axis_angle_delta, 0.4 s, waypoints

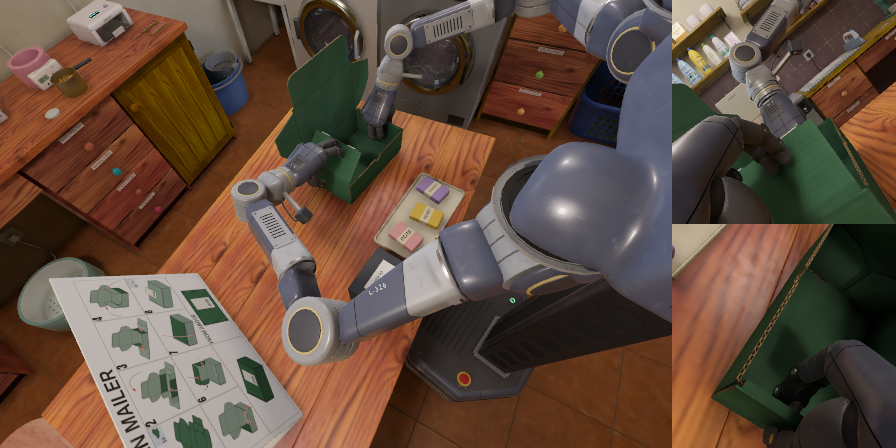R 515 -110 864, 1 -21 -98, -2 98 -21, 7, tips 16 36 124, 23 56 125, 6 59 123, -10 43 55, -22 41 51. L 508 120 938, 2 -59 -81, 0 81 -59, 64, tips 15 -7 124, 24 -86 125, 6 -86 125, -10 -41 66, -22 -39 60. Base. Camera 121 453 1550, 39 -31 -87, -75 -65 -10

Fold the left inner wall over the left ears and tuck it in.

right position: 0.0 -0.1 -0.3; rotation: 0.31 0.25 -0.92 0.7; gripper: 0.1; thumb: 0.2 1.2 -0.4; index: -0.2 -0.8 -0.3; middle: 0.0 0.0 -0.1; ring: 0.0 0.0 0.1; little: 0.1 0.0 0.0
left position: 0.0 -2.0 -3.0; rotation: 1.00 0.03 0.03 16.4; gripper: 6.4; thumb: 0.0 0.0 0.0; index: 0.0 -0.1 0.0; middle: 0.1 -0.1 0.0; little: 0.0 0.0 0.0
base: 0.0 0.0 0.0
